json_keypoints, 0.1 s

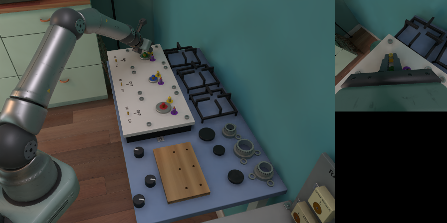R 845 93 86, 71 -3 -70, -3 -100 1, 11. Base. Camera -192 -582 854, 63 35 -69, 48 -88 0
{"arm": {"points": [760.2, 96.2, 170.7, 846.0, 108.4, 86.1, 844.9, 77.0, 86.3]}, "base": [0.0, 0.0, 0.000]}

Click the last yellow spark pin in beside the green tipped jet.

{"arm": {"points": [760.3, 96.2, 167.1, 845.6, 103.0, 82.3, 844.9, 82.5, 82.5]}}
